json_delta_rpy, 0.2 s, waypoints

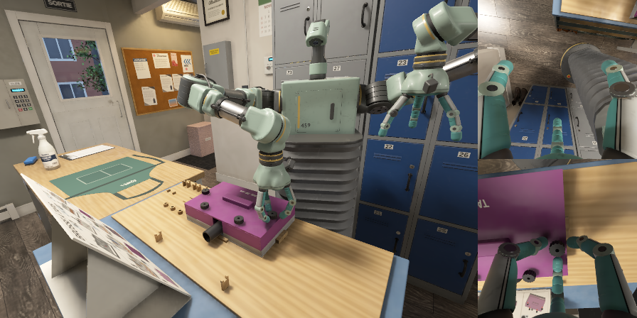R 486 -136 94, 0 0 -100, 87 50 0, 36, tips 0 -26 146, 22 13 147, -22 13 146. L 344 225 287, 0 0 -100, 21 -98 0, 142, tips 0 82 147, 71 -41 147, -71 -41 147. Base. Camera 1006 -72 445, -91 -25 -34, -24 97 -7

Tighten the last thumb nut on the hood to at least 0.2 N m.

{"right": {"position": {"x": 0.0, "y": -0.2, "z": -0.2}, "rotation": {"roll": -0.1, "pitch": 0.0, "yaw": 4.4}, "thumb": {"thumb_x": 0.0, "thumb_y": 0.7, "thumb_z": -0.1}, "index": {"index_x": -0.1, "index_y": 0.5, "index_z": -0.1}, "middle": {"middle_x": 0.7, "middle_y": 0.6, "middle_z": 0.0}}, "left": {"position": {"x": -0.1, "y": 0.0, "z": 0.0}, "rotation": {"roll": 0.1, "pitch": 0.0, "yaw": 0.0}}}
